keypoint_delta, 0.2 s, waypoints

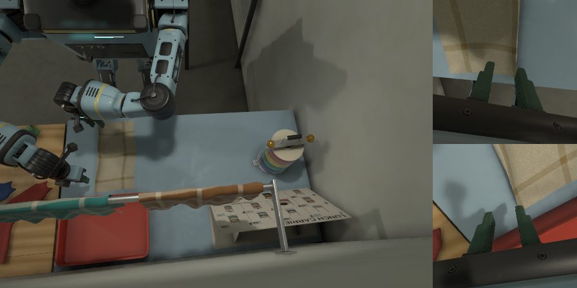R -396 1035 242, 18 98 0, 98 -17 -12, 31. L -373 1035 468, 15 99 -2, -98 15 11, 31. Base. Camera 1106, 9 93 36, 99 -10 0

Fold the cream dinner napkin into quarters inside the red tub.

R495492513490500514492503486 L553492495484500505487503477 B500500500
